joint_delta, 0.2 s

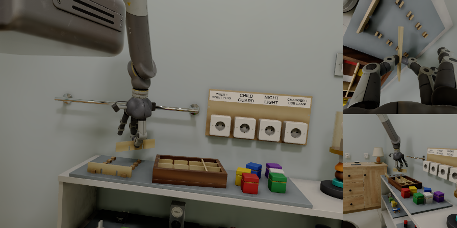R joints -19 61 -2 88 12 24 -59, 672 210 115, 16 13 -98, 56 80 20, 0, tips 0 -12 175, 30 103 173, 0 10 177, -30 102 174. Torso joints 944. Camera -190 -338 323, 90 43 -9, 43 -90 7

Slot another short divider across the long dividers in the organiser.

R564506539475416573361500t500524488i500497501m500466480r500497501
